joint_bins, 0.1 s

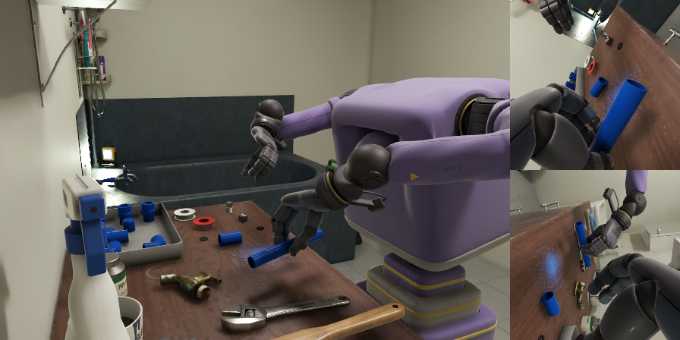R joints 83 22 -65 103 54 -53 -25, 593 32 954, 66 15 -74, -2 98 17, 50, tips 17 7 106, 26 73 107, 7 73 107. L joints 107 61 -102 96 113 -34 -59, 619 279 884, 43 -1 -90, -28 95 -14, 16, tips 15 -22 105, 26 -53 106, 7 -53 106. Torso joints 222. Camera 910 862 1172, -36 -91 -23, -93 37 0

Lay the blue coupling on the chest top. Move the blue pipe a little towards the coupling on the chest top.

128 128 128 128 128 128 128 156 128 128 128 128 128 128 128 128 128 124 124 128 128 124 134 129 2 128 128 128 128 128 128 128 128 128 128
